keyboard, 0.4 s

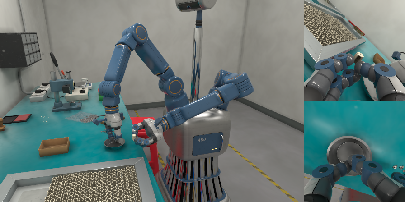R -173 444 825, 3 100 -4, -57 5 82, 34, tips 0 -16 113, 16 -2 114, -15 83 108. L -66 407 734, -81 19 -56, -53 -65 55, 0, tips 0 12 109, 16 -9 112, -16 0 106. Camera 486, 0 32 95, 100 1 0

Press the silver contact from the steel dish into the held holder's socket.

R> d1 r9 s1 x1
